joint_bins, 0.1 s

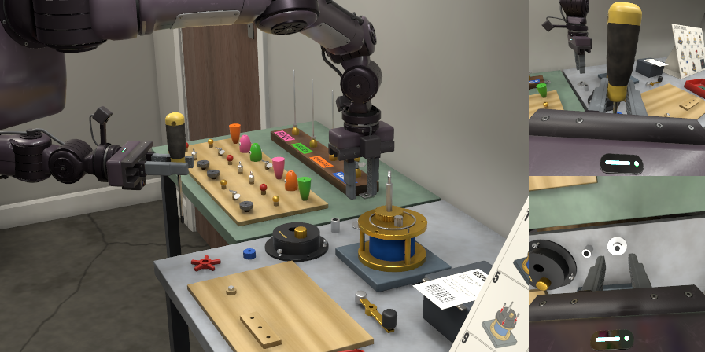R joints 90 32 -121 56 -63 16 -126, 598 -322 73, 0 0 -100, 90 -45 0, 33. L joints -19 20 -43 113 -14 5 -1, 332 -137 161, 50 -87 0, -87 -50 0, 23. Torso joints 785. Base. Camera -629 -1207 693, 69 63 -36, 67 -75 -4

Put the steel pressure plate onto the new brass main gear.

124 126 127 123 131 129 127 76 128 128 128 128 128 128 128 0 128 128 128 128
